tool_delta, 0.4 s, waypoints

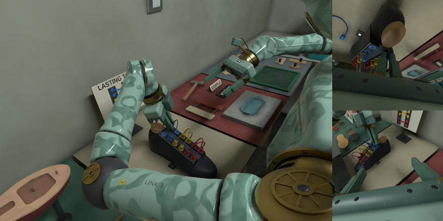R 167 358 689, -79 52 -32, -36 2 93, 110. L -3 431 568, 36 92 15, 19 -24 95, 9. Base. Camera 549, -2 55 83, 100 3 0

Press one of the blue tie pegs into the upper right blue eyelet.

R501502501500500500500 L500499500502501499491 B500500500
